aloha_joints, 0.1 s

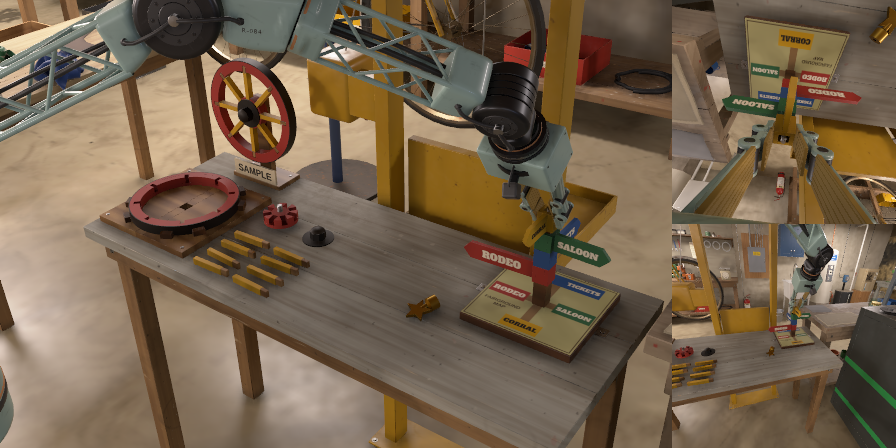R joints 53 60 54 37 50 -75, 837 -824 221, 56 2 -83, -3 100 0, 31. Torso joints 145. Base. Camera -330 -1364 970, 64 57 -52, 64 -76 -5
[0.931, 1.055, 0.943, 0.641, 0.880, -1.314, 0.17, 0.145, 0.000, 0.000, 0.000]

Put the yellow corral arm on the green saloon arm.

[0.931, 1.064, 0.944, 0.642, 0.875, -1.318, 0.11, 0.145, 0.000, 0.000, 0.000]
